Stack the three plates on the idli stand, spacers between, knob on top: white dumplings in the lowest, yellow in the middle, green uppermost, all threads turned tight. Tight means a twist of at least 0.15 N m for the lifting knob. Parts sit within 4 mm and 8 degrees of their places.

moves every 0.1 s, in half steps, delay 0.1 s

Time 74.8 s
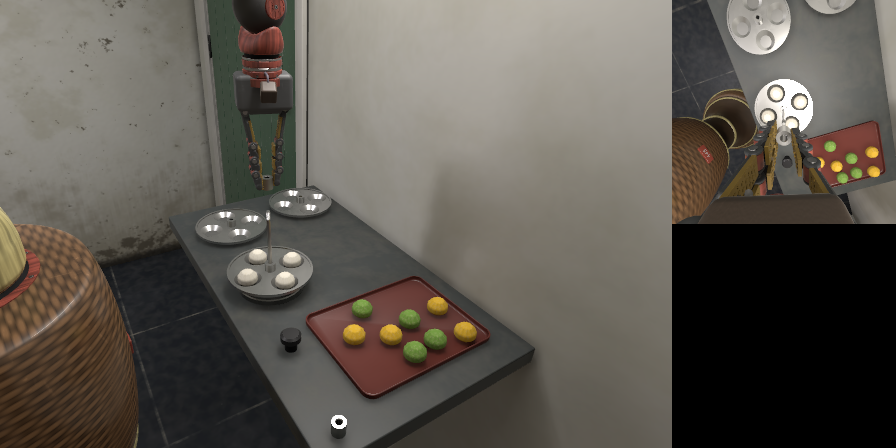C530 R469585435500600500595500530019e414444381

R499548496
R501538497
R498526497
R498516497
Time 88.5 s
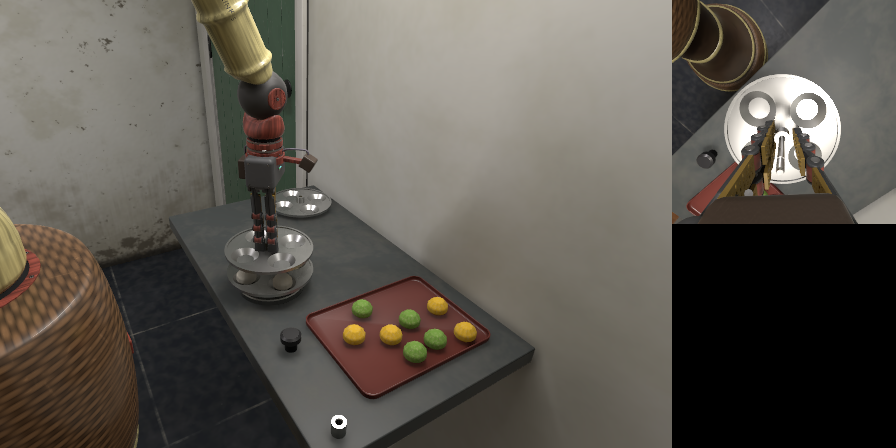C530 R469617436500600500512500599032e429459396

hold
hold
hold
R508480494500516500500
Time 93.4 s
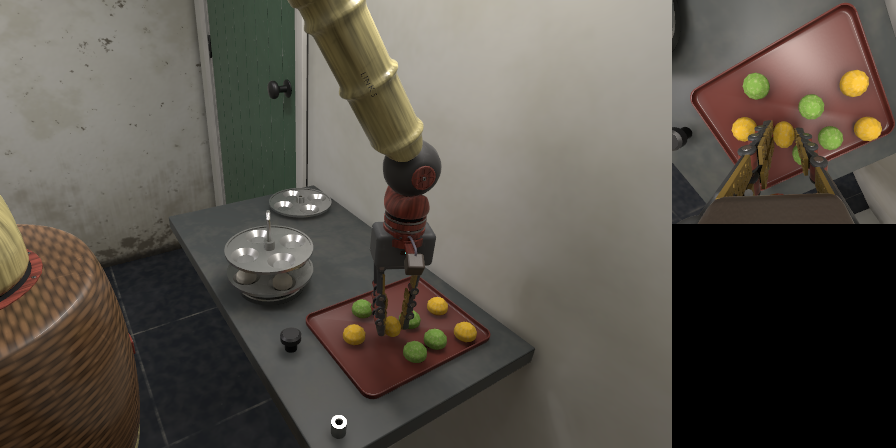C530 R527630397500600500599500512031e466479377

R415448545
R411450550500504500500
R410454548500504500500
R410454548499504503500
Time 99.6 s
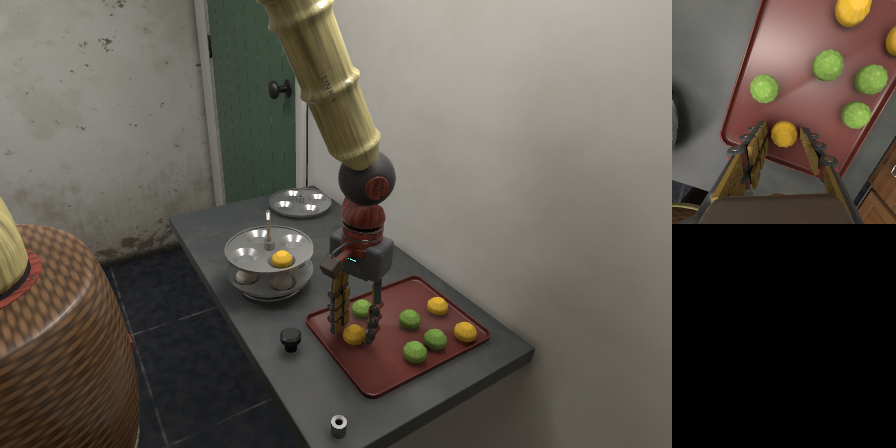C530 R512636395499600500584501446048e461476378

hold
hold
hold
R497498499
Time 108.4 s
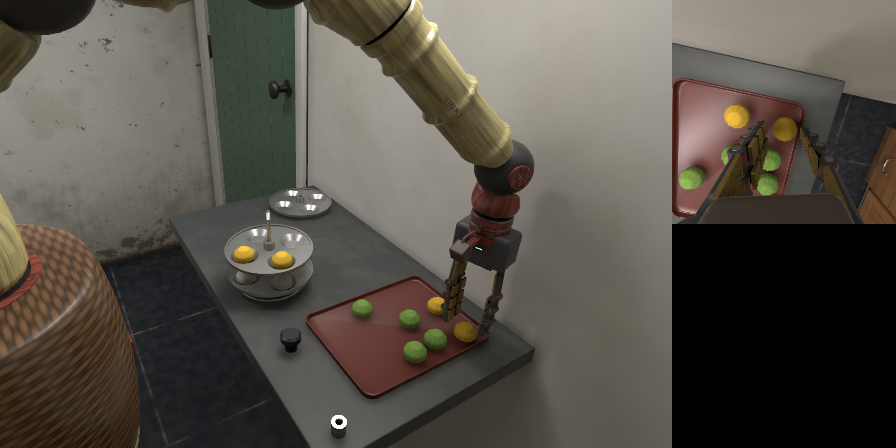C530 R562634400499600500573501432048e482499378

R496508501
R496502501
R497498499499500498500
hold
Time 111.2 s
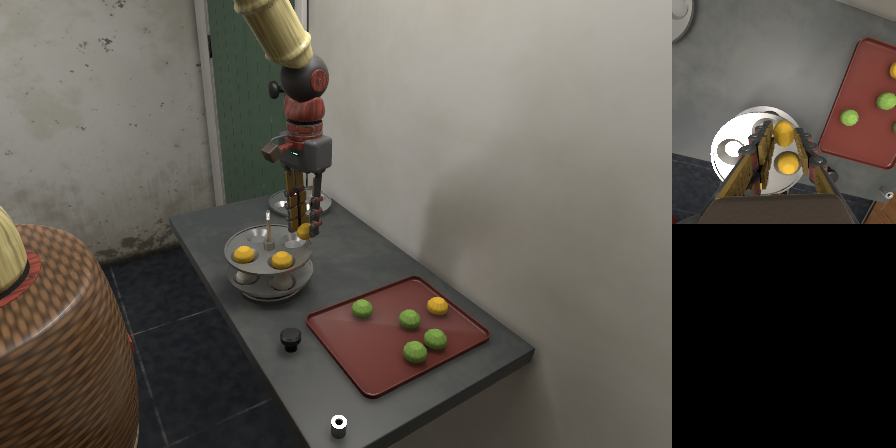C530 R485610440501600499578499438030e434460396

R487526506
R502516499
hold
hold
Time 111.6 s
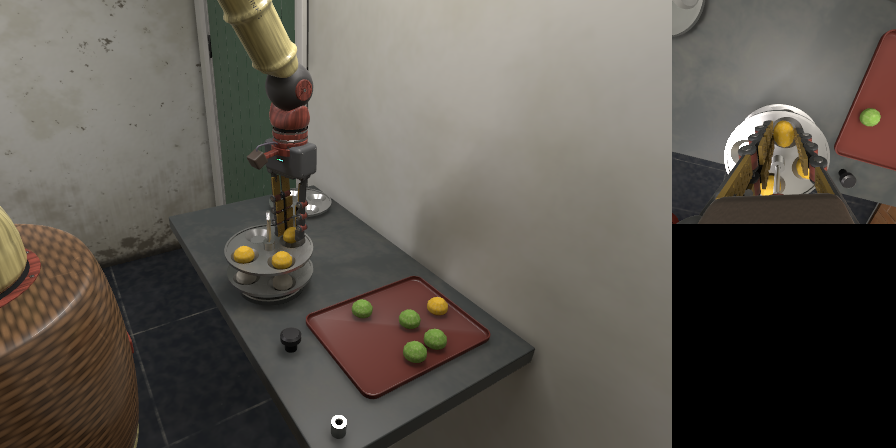C530 R480615443500600500579500438030e434462399

hold
hold
R499498498
R501498497
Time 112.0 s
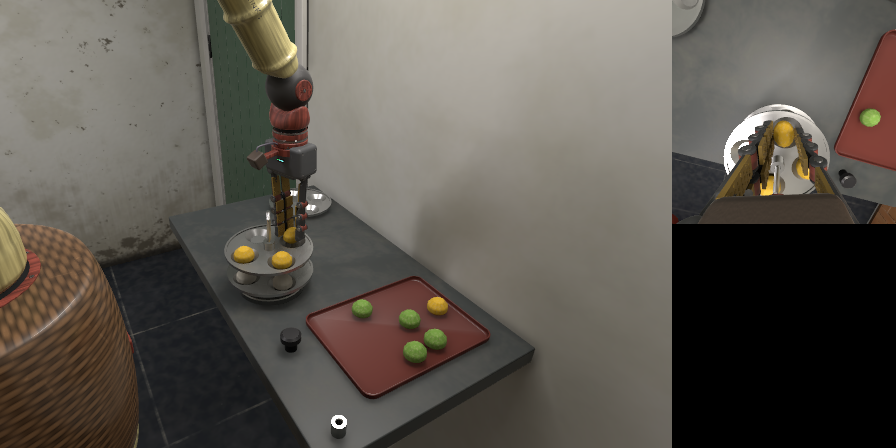C530 R480615443500600500579500438030e433462399

R501498494
hold
hold
hold
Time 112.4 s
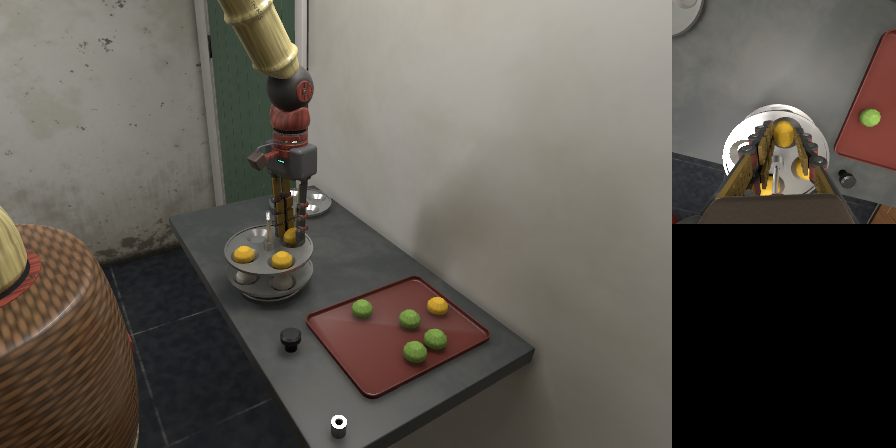C530 R480615443500600500579500438030e434462399

R501504497
R501508494501498502514
R501506494
R501500497
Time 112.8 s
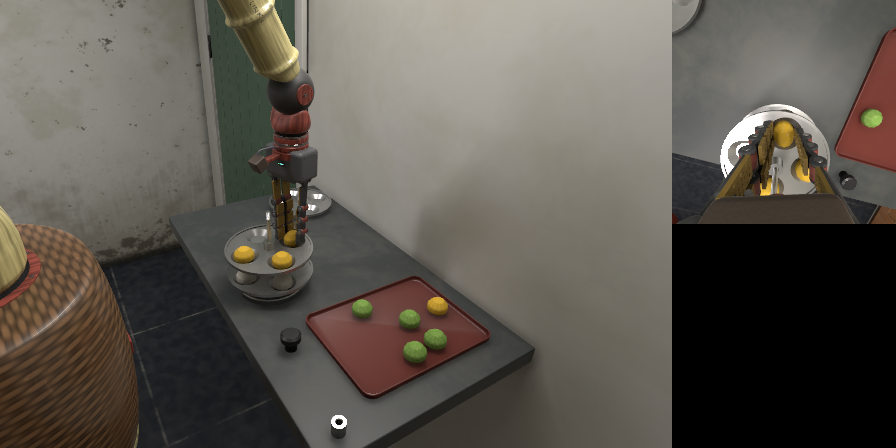C530 R480617443499600500579500439030e435463399

hold
R498496497
hold
hold
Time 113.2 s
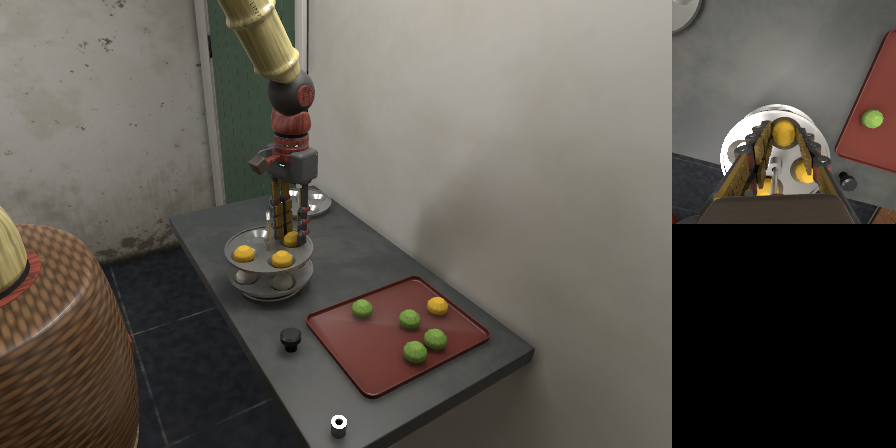C530 R480617443500600500579500439044e434463399

hold
R501494497
R501474497
R505452497500500500504
R527446494
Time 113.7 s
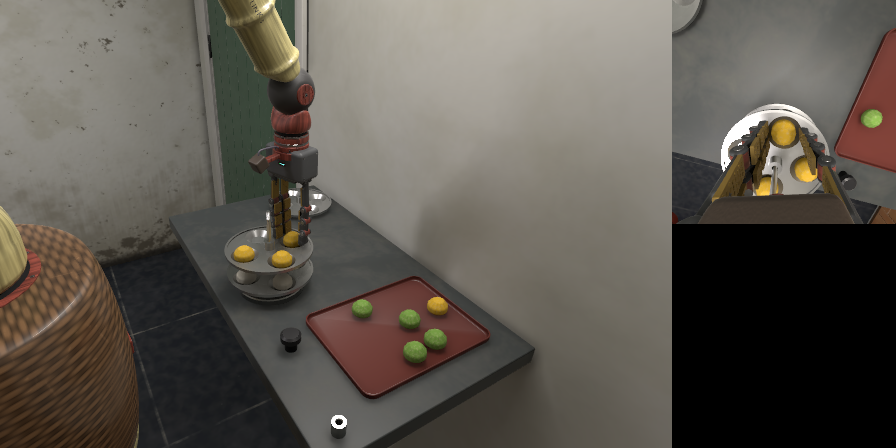C530 R480614443499600500579500439044e433460397

R554458488500498500500
R583486480
R598512473500498500500
R600526466500498500500
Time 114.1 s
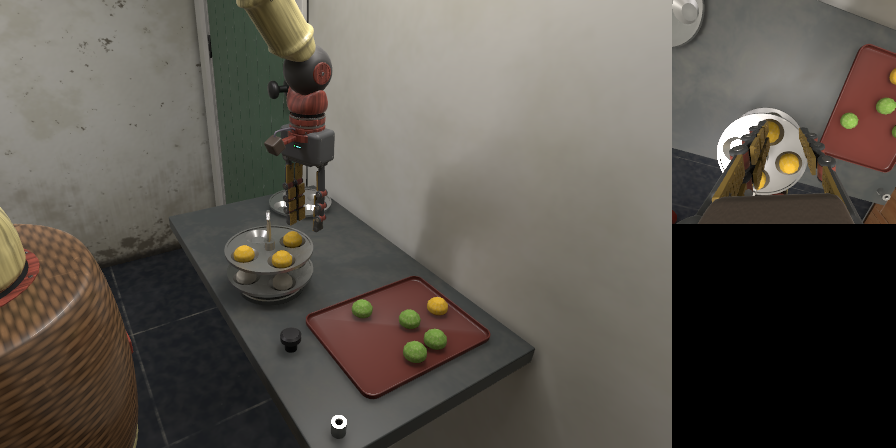C530 R493608440499600500580501440048e440462395

R600526462499496498500
R599522460
R598522459501496497500
R599524460
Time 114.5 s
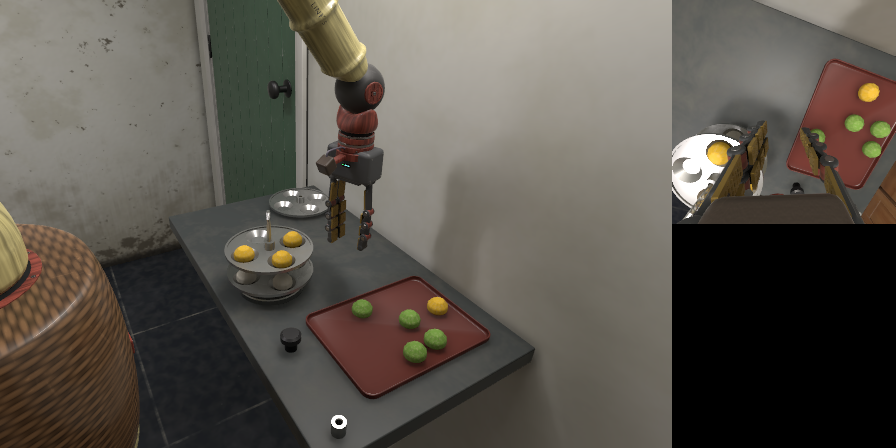C530 R511613433499600500581501441048e449468393

R598526459499498498500
R597526461499498498500
R595528463501496497500
R594530464501496497500
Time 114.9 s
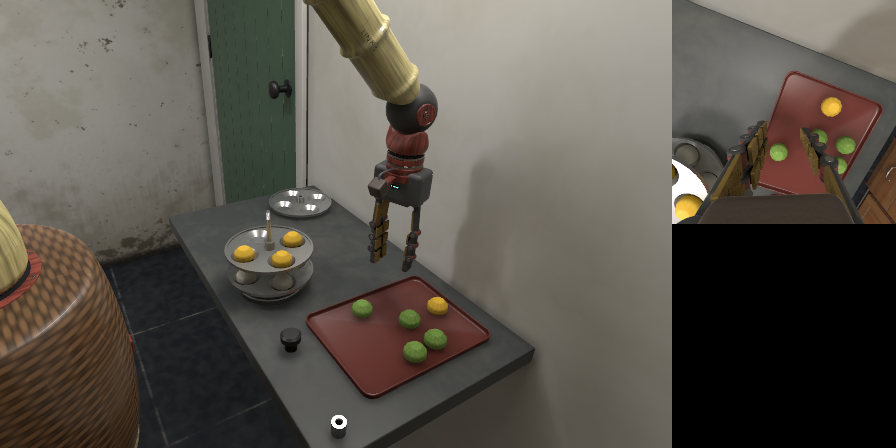C530 R534620424499600500582501443048e466481390

R585534465
R564536474499498498500
R539534483501496497500
R517518493
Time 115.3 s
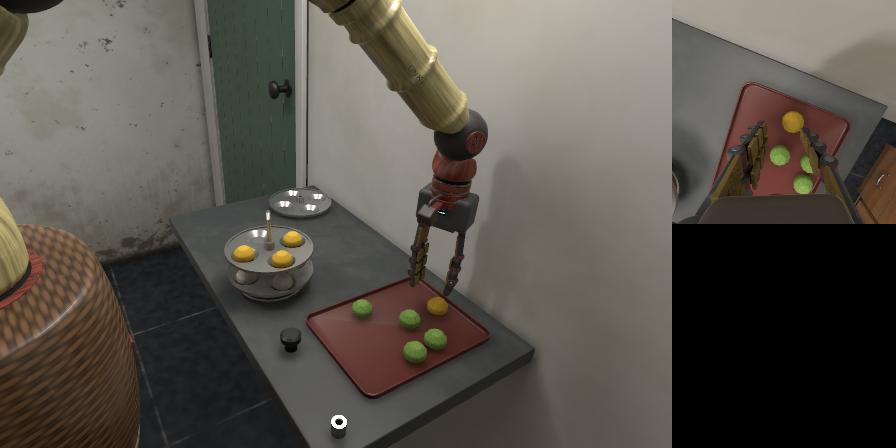C530 R550627418498600500583501445048e474491388

Re513512508
hold
hold
R498514501
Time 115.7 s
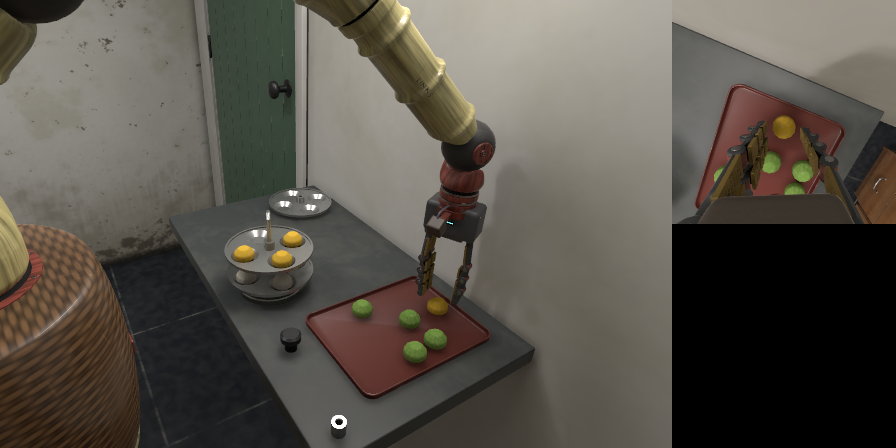C530 R552629417500600501584501446048e476493387

R498530501
R498534501
R498520501499500498480
R497508499
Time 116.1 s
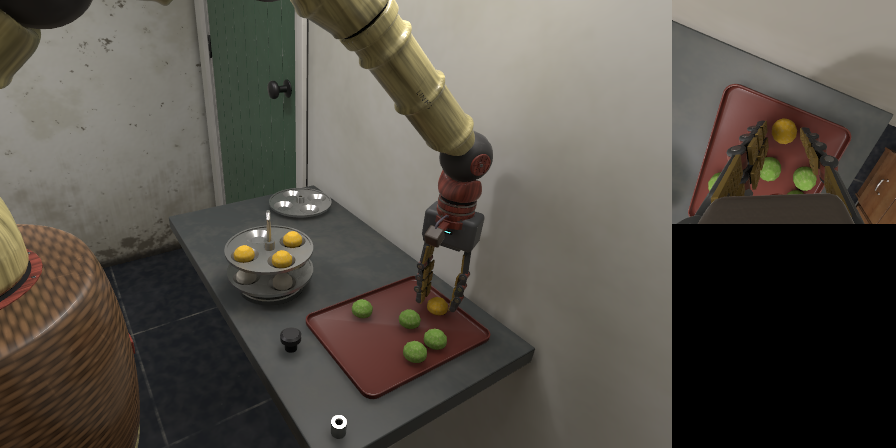C530 R552635417499600500584501446048e477497388

R494502499500500500500
hold
hold
hold
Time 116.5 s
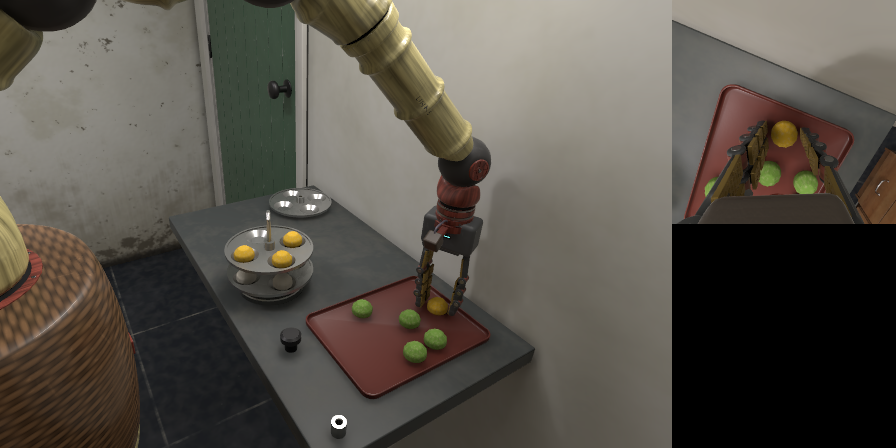C530 R552636417500600500584500446043e478498388

hold
hold
hold
hold
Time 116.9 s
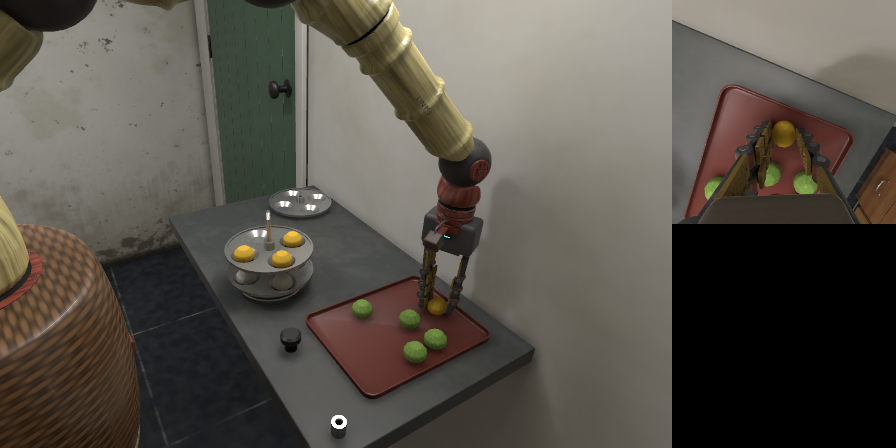C530 R552636417500600500584500446033e478498388

hold
hold
R498496501500500500497
R497492499500498500500
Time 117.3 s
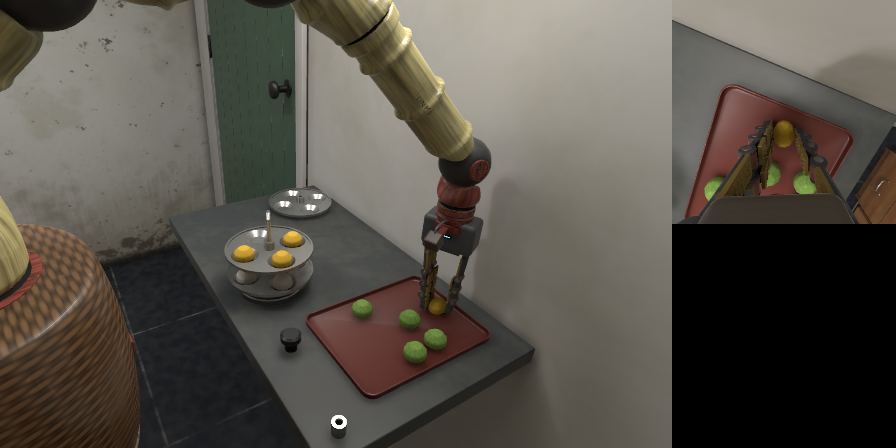C530 R552636417500600500584500446031e478498388

R496472501500488500500
R487450506500476500500
R455442523500470500500
R420448539500468500500
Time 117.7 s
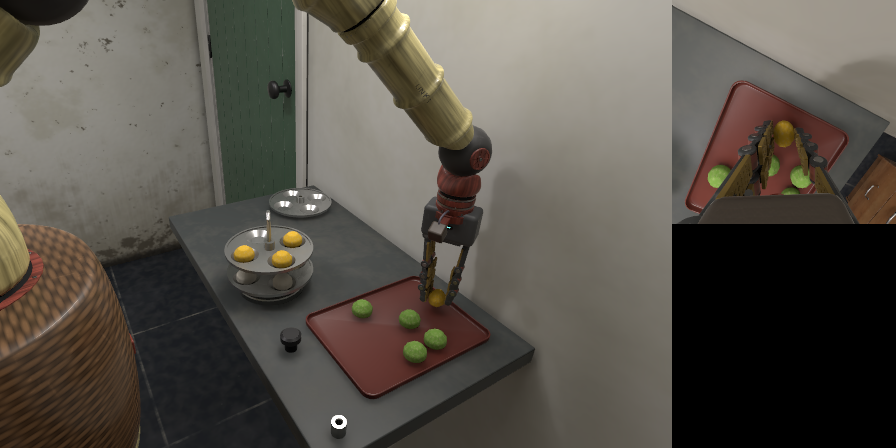C530 R549629419499600500591501458030e474491389

R401458550500468500500
R398460552500468500500
R398464552500468500500
R399464551500470500500
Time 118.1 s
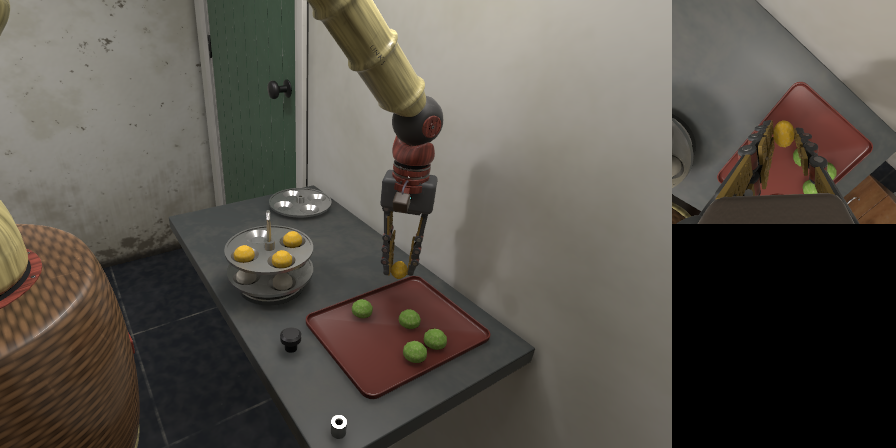C530 R528621430501600500598499480030e461478393

R398466552499470503500
R398466552499468503500
R396466550501468502500
R397464547501468502500
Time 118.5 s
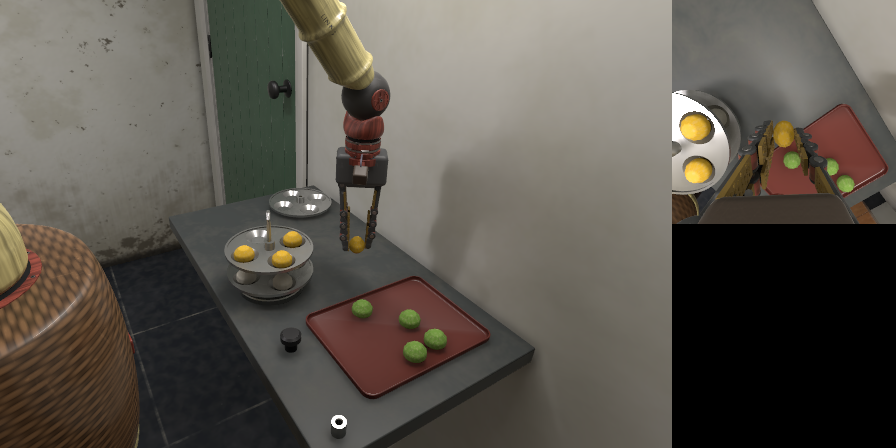C530 R510616439501600500600499500030e451471397

R396462543501470502500
R395464537499470503500
R391466525499468503500
R388466513499468503500
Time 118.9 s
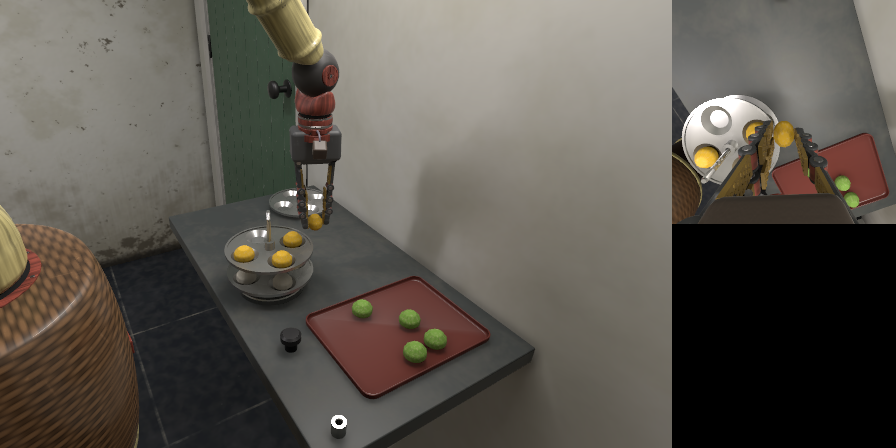C530 R485608449501600500597499525030e434460399

R387474494501468502500
R392490483501468502500
R420524481499470503500
R453550488499472503500
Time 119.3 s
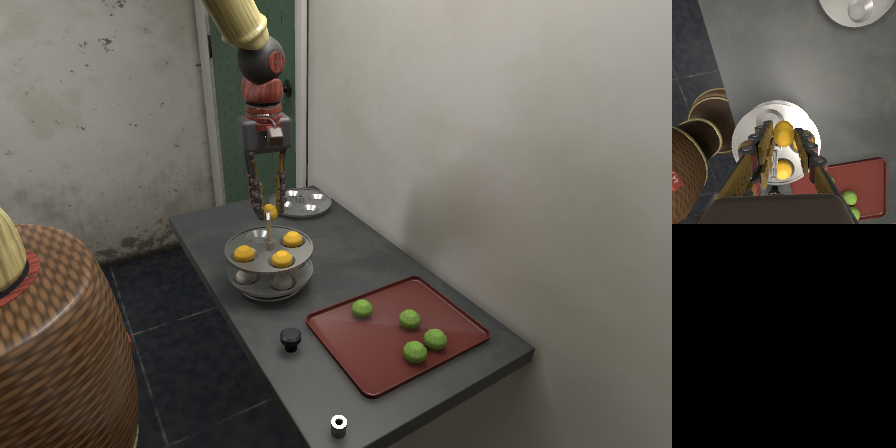C530 R464607447501600500589499546030e422455397

R481556493501482504500
R496538498
R501514497
R497502495
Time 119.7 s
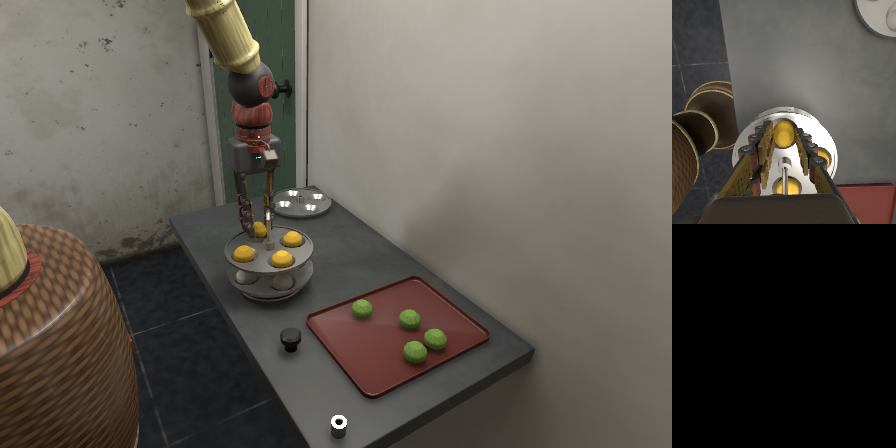C530 R462616447499600500585501553030e425459401

hold
hold
hold
hold
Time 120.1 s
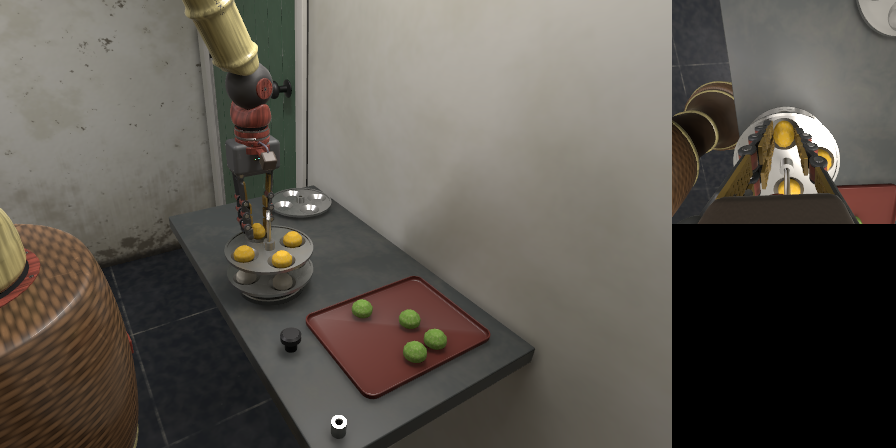C530 R461616447499600500585500553030e425459401

R502496499
hold
R501496497
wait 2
R501498494
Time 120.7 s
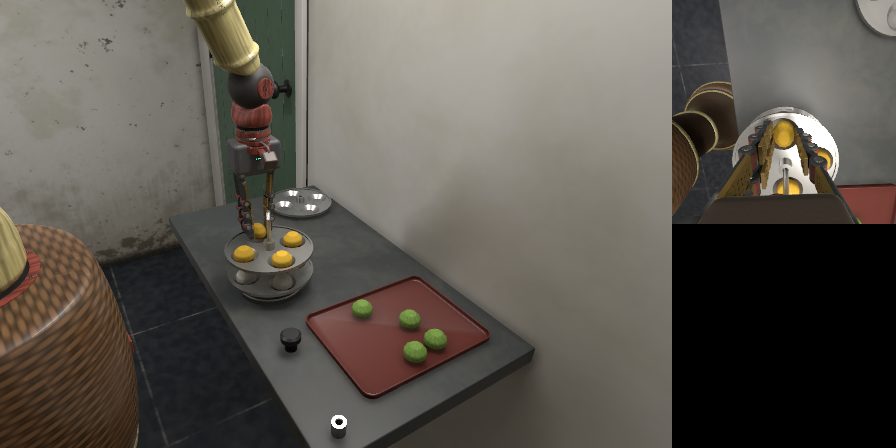C530 R462616447499600500585500553030e425459401

R503500491
R502504492
R501504494500500500514
R501502497
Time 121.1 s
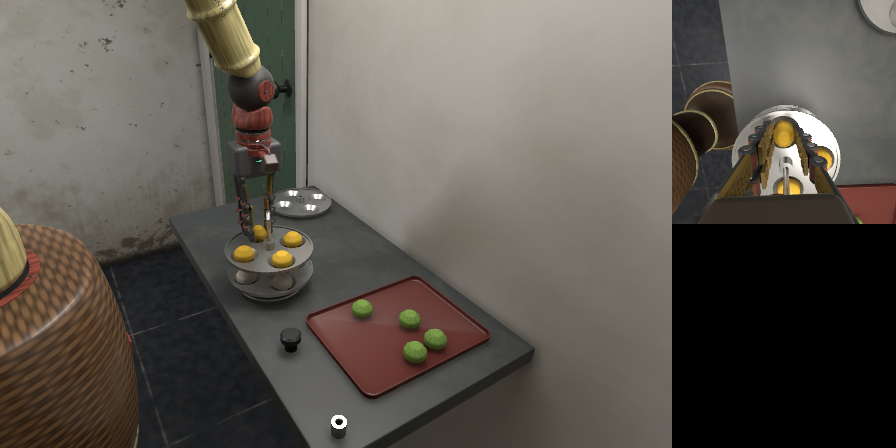C530 R462617446499600500585501553030e426460401

hold
hold
hold
hold
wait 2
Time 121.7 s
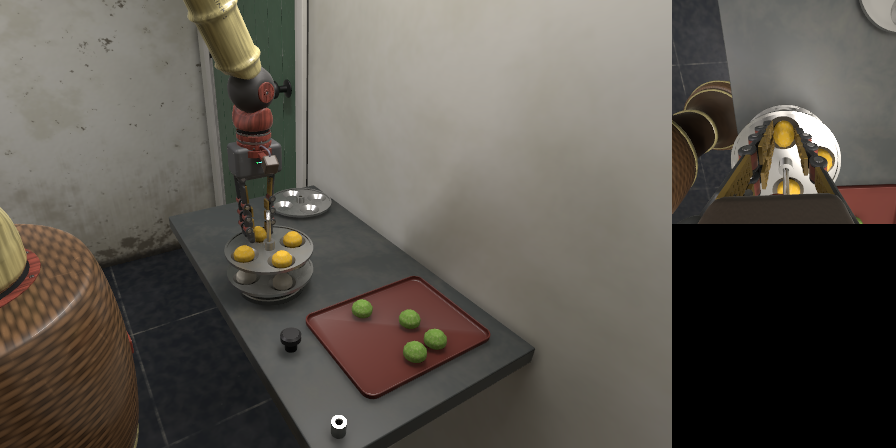C530 R462617446499600500585501553030e426460401

hold
hold
R501492497
R504474492
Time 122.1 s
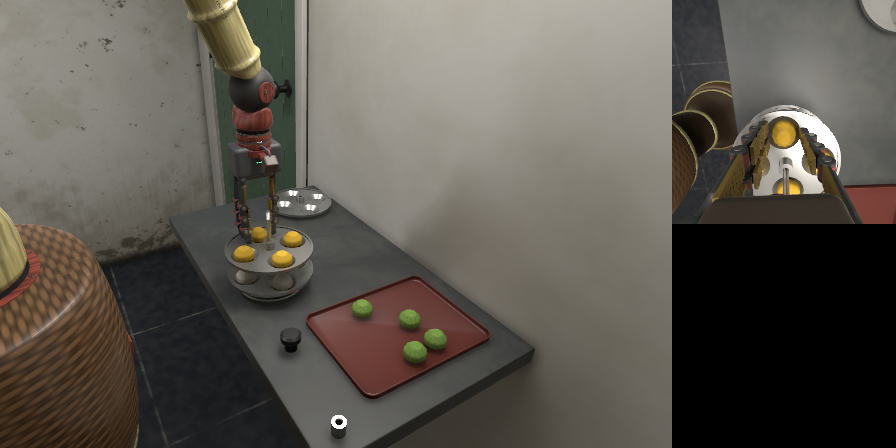C530 R462617446499600500585501553044e426460401

R512454482500500500494
R530446458
R549452433
R562470417500500500500
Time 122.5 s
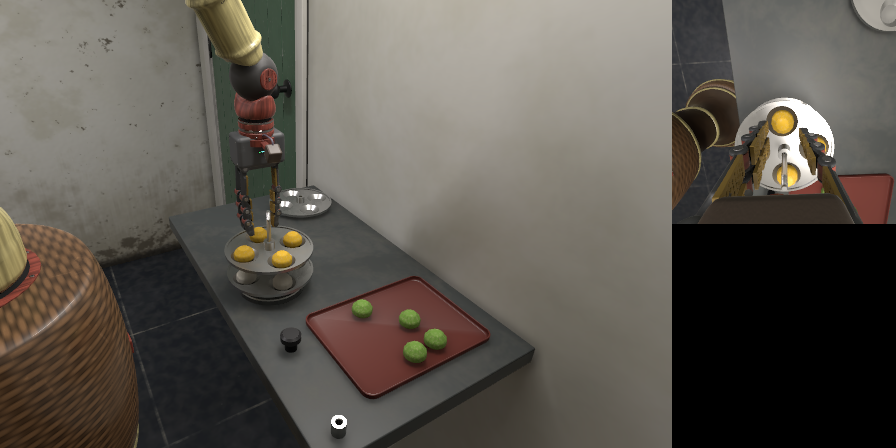C530 R466609440499600500585500553044e425454392

R567486409
R562496403499504498500
R556496400499508498500
R548494396497510499500
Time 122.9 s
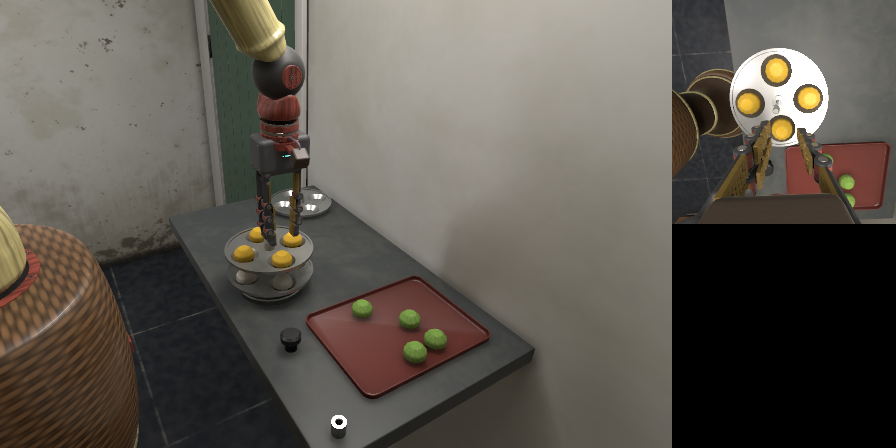C530 R480606422499600501586500551038e429452382

R544496393497510499500e527496461
R540496391497512499500e525494459
R537496391499512498500
R536498389499510498500
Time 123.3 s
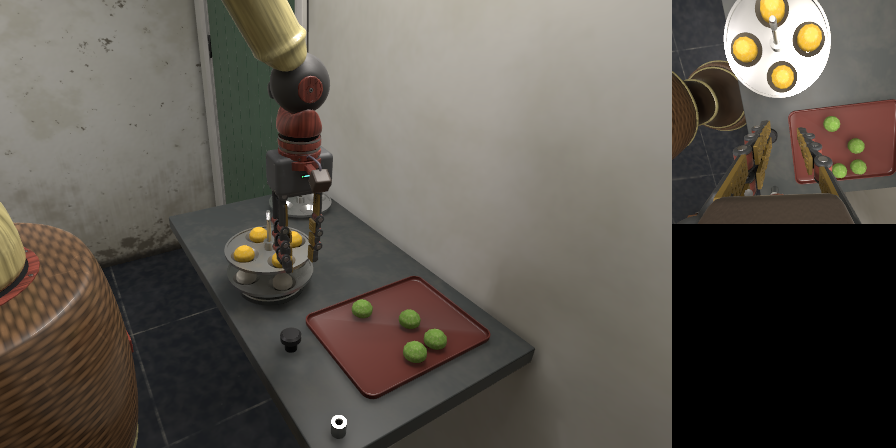C530 R489605400499600501590500545038e433451372

R535498390496510498500
R536496392496512498500
R536498392497512499500
R536506392497510499500
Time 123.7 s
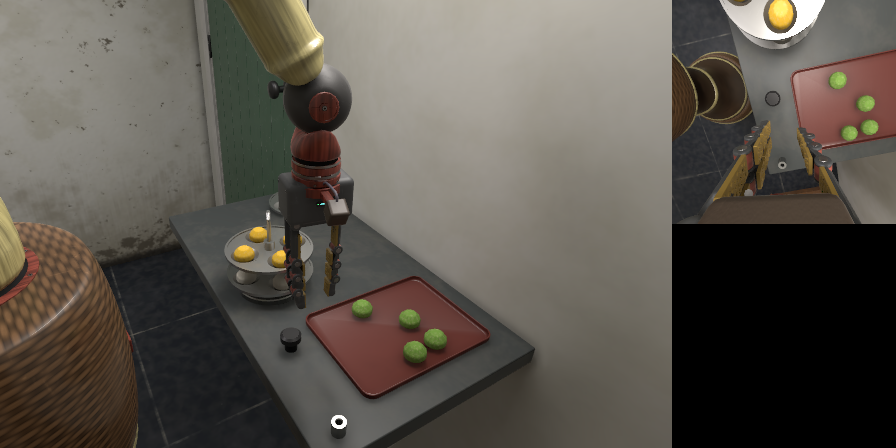C530 R497605377500600501593500537038e437451362

R534518396497510499500
R529540406497510499500
R526564420497510499500
R516586446497510499500
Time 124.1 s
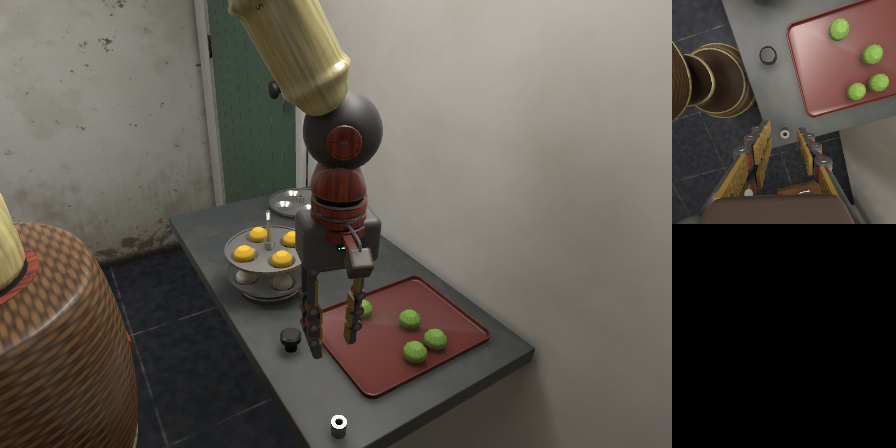C530 R503611356499600501595500530038e446457353

R509594467497512499500
R503584486499512498500
R498564497498510497500
R496534501
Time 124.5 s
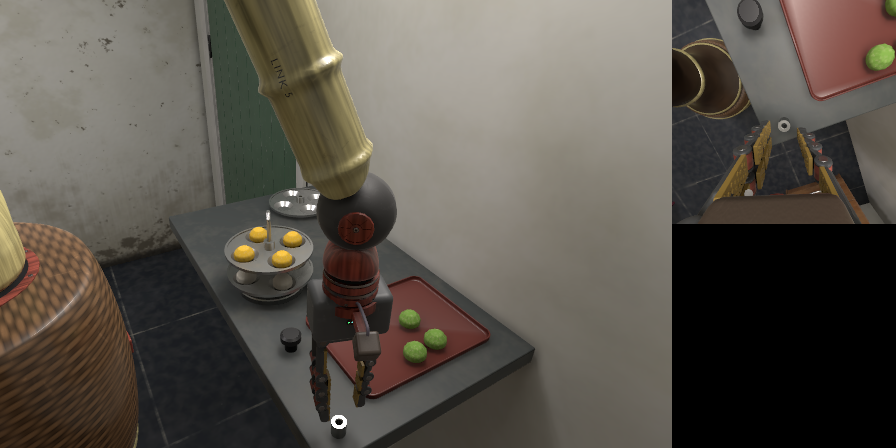C530 R506629350499600501597501523038e457468351

R496510501499502498500
hold
hold
hold
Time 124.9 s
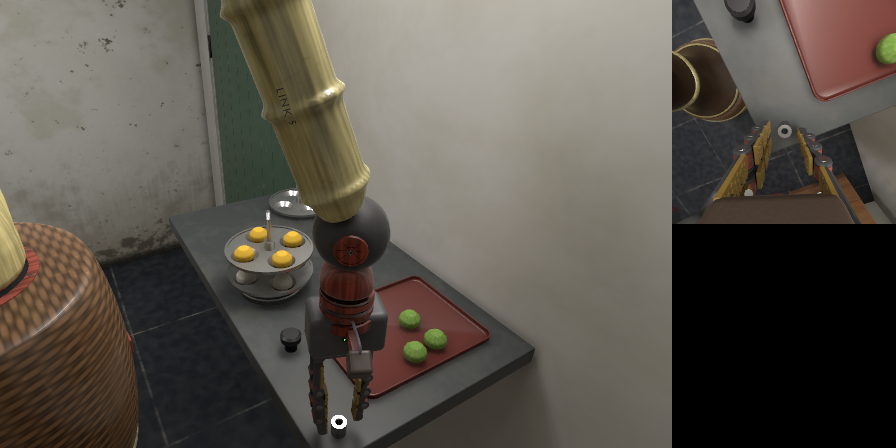C530 R505632350500600500598500521038e458469351

hold
R497496502
hold
hold
hold
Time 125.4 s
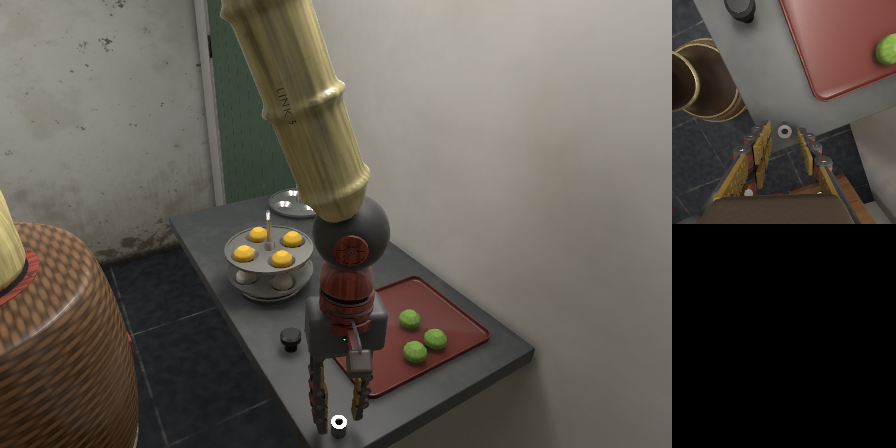C530 R505632350500600500598500521038e458469351

R498510501
R498524501
R498528501
R500520500500500500474
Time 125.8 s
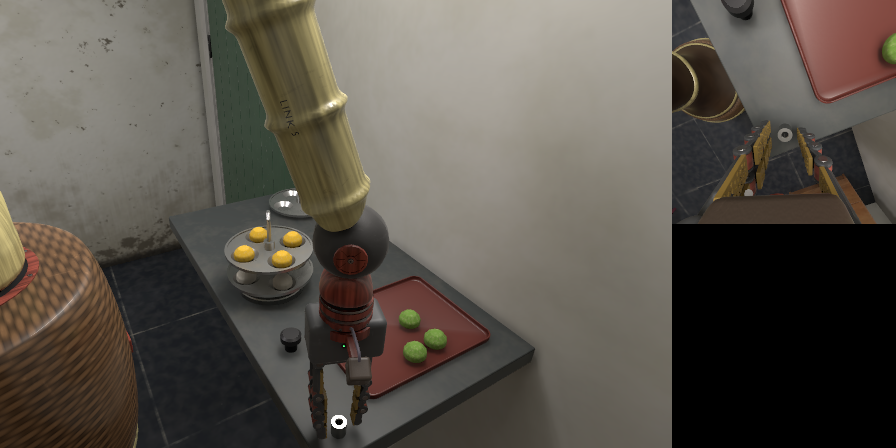C530 R505636350499600500598501521038e460471351

R498510501
hold
R497496499501500497500
R497496499
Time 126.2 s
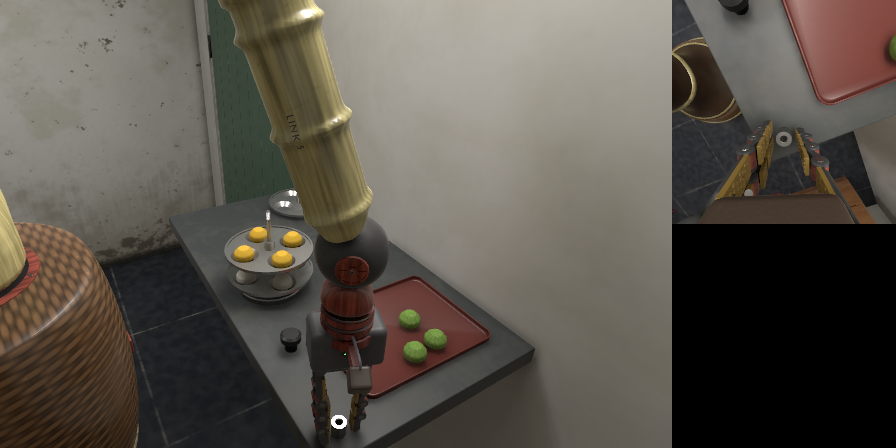C530 R506638350499600500598501521029e462474351

hold
hold
hold
hold
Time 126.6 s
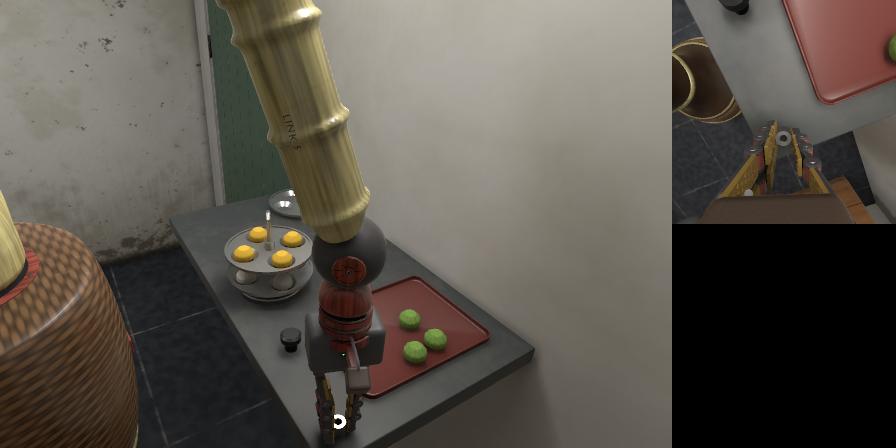C530 R506638350500600500598500521019e461474351

R497472502500500500490
R492446510
R480432538500504500500
R462436569500506500500
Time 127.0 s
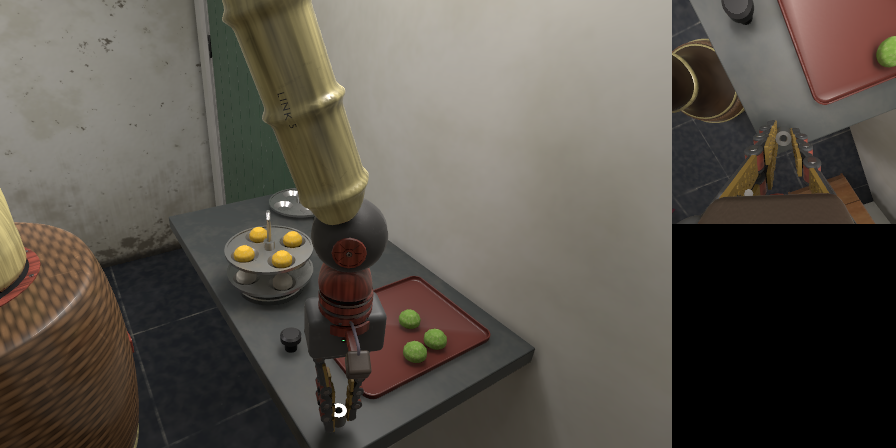C530 R504630353500600500598500520019e456467353

R454438589500508500500
R453442594501508502500
R451444593501508502500
R451444593501508502500
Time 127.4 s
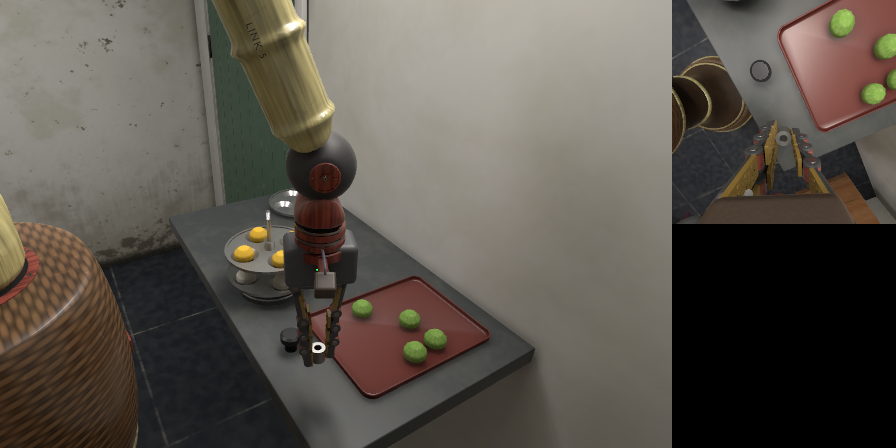C530 R495618373501600499599500514019e444457364

R451444593501508502500
R451444596501508502500
R451444596503508501500
R453444594503508501500
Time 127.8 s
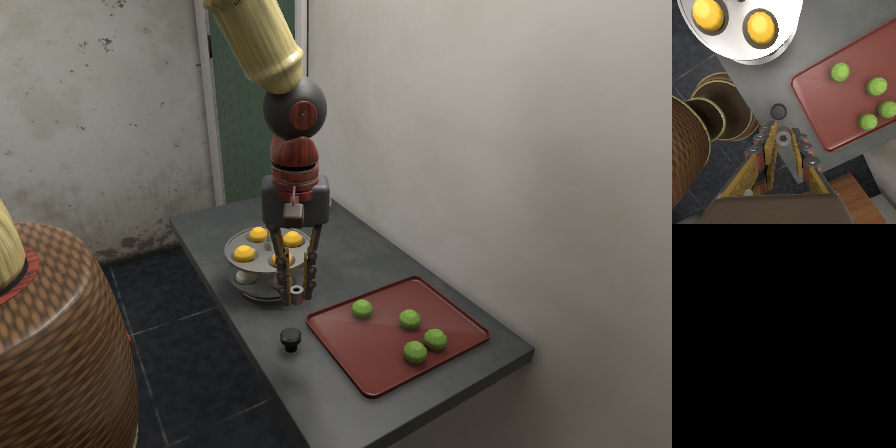C530 R485607392501600499600499509019e431450371

R454444593502508503500
R455444595502508503500
R459444597503508501500
R462444598503508501500
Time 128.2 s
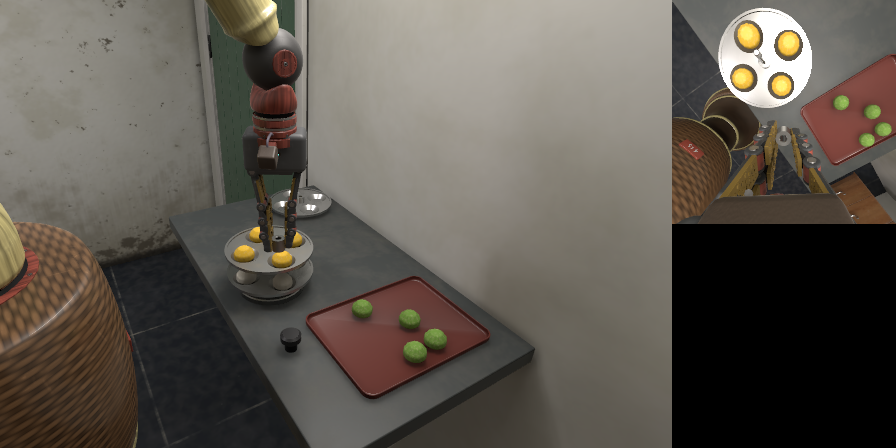C530 R477597410500600499600500504019e423446375

R466444597501508502500
R470446592501508502500
R477456578501508502500
R484466559504508502500
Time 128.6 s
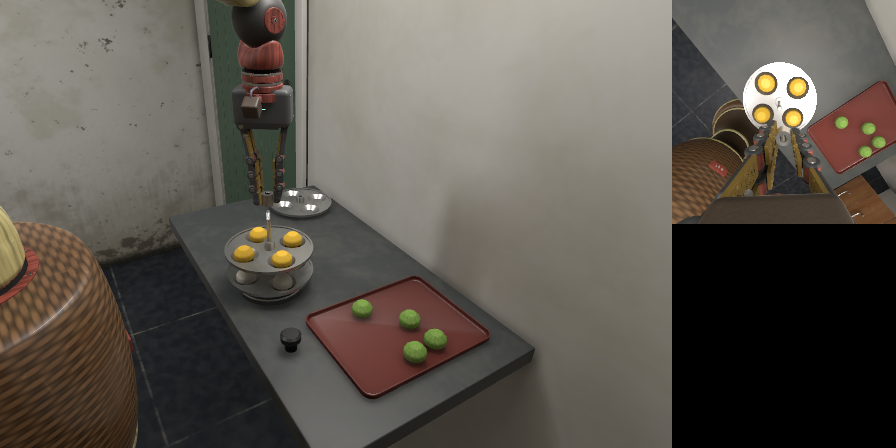C530 R470585431501600499600499498019e414443380

R491480530
R498490508503502501500
hold
hold
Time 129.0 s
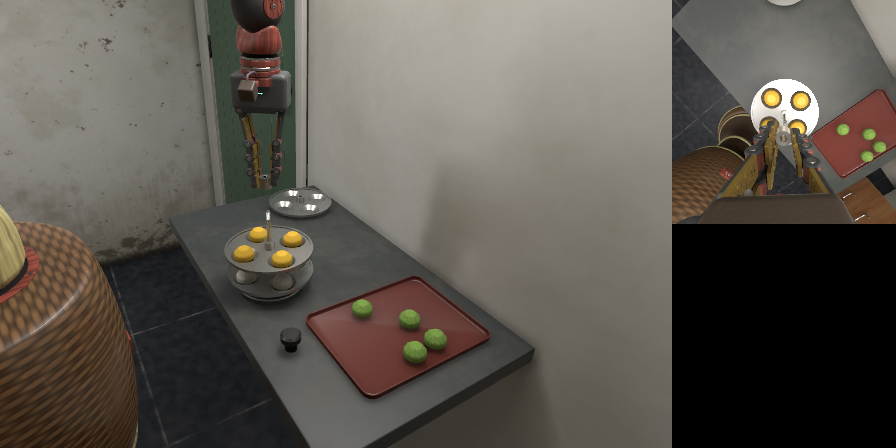C530 R469583436500600500600500495019e414442381

hold
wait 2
R501498494
hold
hold
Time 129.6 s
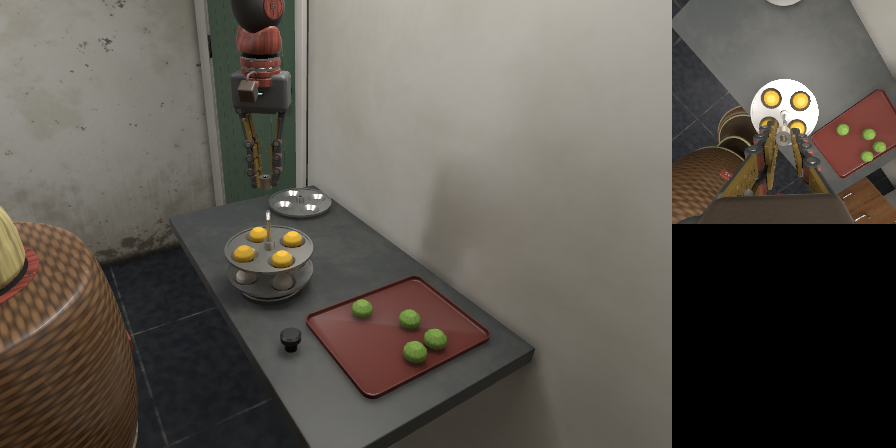C530 R469583436500600500600500495019e414443381

hold
R501518497
R503538498
R503548498
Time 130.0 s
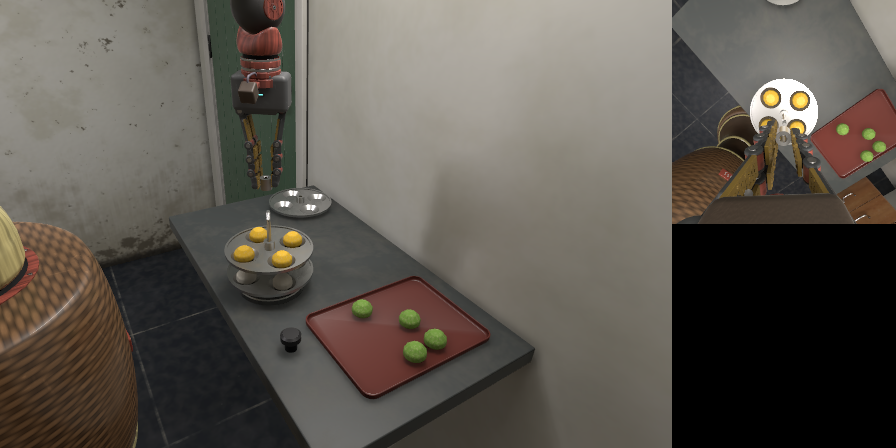C530 R469586435500600500600500495019e416444383

R503538498500500500500
R499526496
R499516496
R498514497
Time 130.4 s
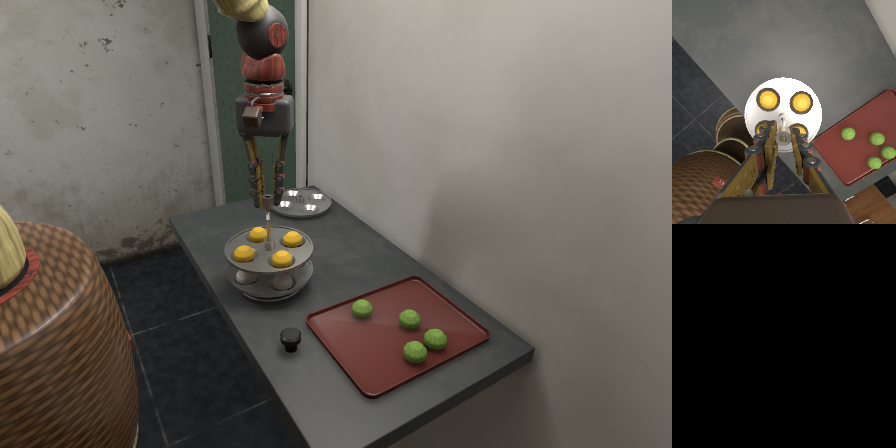C530 R470594435500600500600500495019e419447386

R499518498
R499536498
R502554499
R500564500
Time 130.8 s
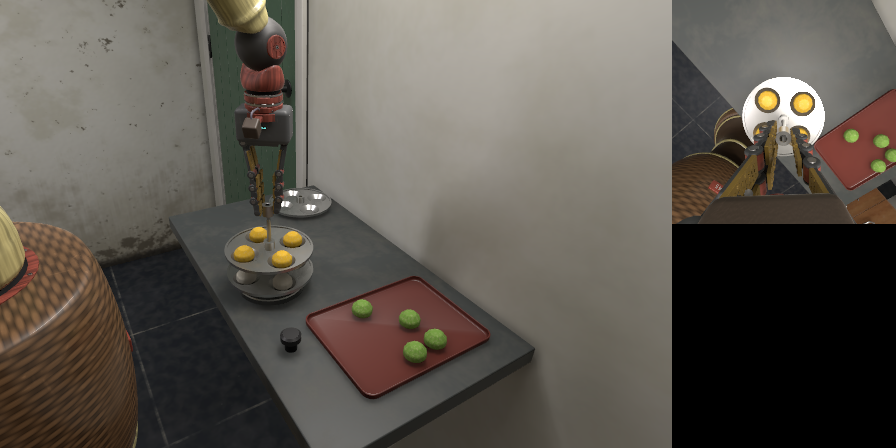C530 R469601435500600500600500495019e423451390

R500558500
R500538500
R500516500502500499515
hold
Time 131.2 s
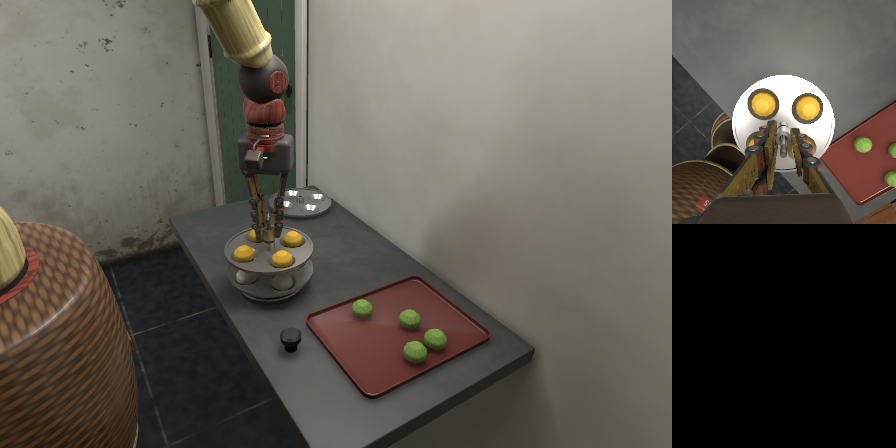C530 R470612435500600500600500495019e427455394

R500498500
hold
R499496498
hold
